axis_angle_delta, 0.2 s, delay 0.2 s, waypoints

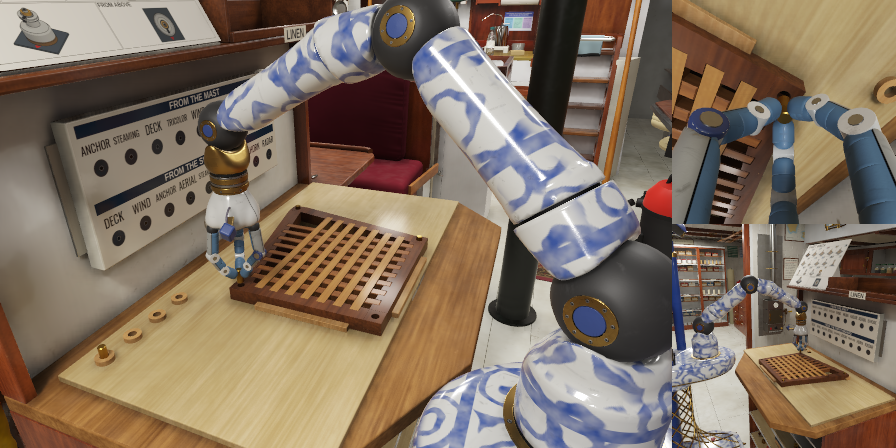R 593 -139 70, 2 0 -100, 100 1 2, 7, tips 0 -11 146, 11 6 146, -10 5 146. Base. Camera 150 437 487, 37 -83 -43, -92 -40 -2

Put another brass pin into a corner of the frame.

position: 0.0 0.0 -0.3; rotation: -0.35 -0.94 0.00 1.0; gripper: 0.0; thumb: 0.0 0.8 -0.4; index: -1.0 -0.6 -0.6; middle: 1.0 -0.6 -0.6
base: 0.0 -0.1 0.0
